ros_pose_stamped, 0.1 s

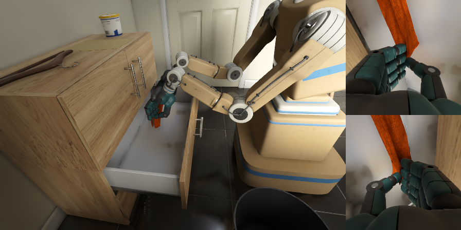R 754 -97 442, 51 0 -86, 84 -21 50, 0, tips 0 -17 180, 43 3 183, 14 3 183, -14 3 183, -43 3 183. L 752 131 445, 52 -1 -85, -83 21 -51, 0, tips 0 17 180, 43 -3 183, 14 -3 183, -14 -3 183, -43 -3 183. Camera 469 862 993, 19 -78 -59, -98 -18 -8
right_pose: {position: {x: 0.7542, y: -0.0974, z: 0.4416}, orientation: {x: 0.750, y: 0.605, z: 0.207, w: 0.169}}
right_gripper: {position: 0.0000}
right_thumb: {thumb_x: 0.0000, thumb_y: -0.0174, thumb_z: 0.1797}
right_index: {index_x: 0.0427, index_y: 0.0030, index_z: 0.1834}
right_middle: {middle_x: 0.0142, middle_y: 0.0031, middle_z: 0.1834}
right_ring: {ring_x: -0.0142, ring_y: 0.0031, ring_z: 0.1834}
right_little: {little_x: -0.0427, little_y: 0.0030, little_z: 0.1834}
left_pose: {position: {x: 0.7516, y: 0.1311, z: 0.4448}, orientation: {x: -0.605, y: 0.749, z: -0.173, w: 0.208}}
left_gripper: {position: 0.0000}
left_thumb: {thumb_x: 0.0000, thumb_y: 0.0169, thumb_z: 0.1796}
left_index: {index_x: 0.0427, index_y: -0.0033, index_z: 0.1831}
left_middle: {middle_x: 0.0142, middle_y: -0.0033, middle_z: 0.1832}
left_ring: {ring_x: -0.0142, ring_y: -0.0033, ring_z: 0.1832}
left_little: {little_x: -0.0427, little_y: -0.0033, little_z: 0.1831}

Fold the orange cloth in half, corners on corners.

right_pose: {position: {x: 0.7531, y: -0.0975, z: 0.4356}, orientation: {x: 0.750, y: 0.605, z: 0.207, w: 0.168}}
right_thumb: {thumb_x: 0.0000, thumb_y: -0.0055, thumb_z: 0.1750}
right_index: {index_x: 0.0427, index_y: -0.0012, index_z: 0.1815}
right_middle: {middle_x: 0.0142, middle_y: -0.0012, middle_z: 0.1815}
right_ring: {ring_x: -0.0142, ring_y: -0.0012, ring_z: 0.1815}
right_little: {little_x: -0.0427, little_y: -0.0012, little_z: 0.1815}
left_pose: {position: {x: 0.7511, y: 0.1305, z: 0.4388}, orientation: {x: -0.604, y: 0.749, z: -0.174, w: 0.210}}
left_thumb: {thumb_x: 0.0000, thumb_y: 0.0059, thumb_z: 0.1751}
left_index: {index_x: 0.0427, index_y: 0.0012, index_z: 0.1811}
left_middle: {middle_x: 0.0142, middle_y: 0.0012, middle_z: 0.1811}
left_ring: {ring_x: -0.0142, ring_y: 0.0012, ring_z: 0.1811}
left_little: {little_x: -0.0427, little_y: 0.0012, little_z: 0.1811}
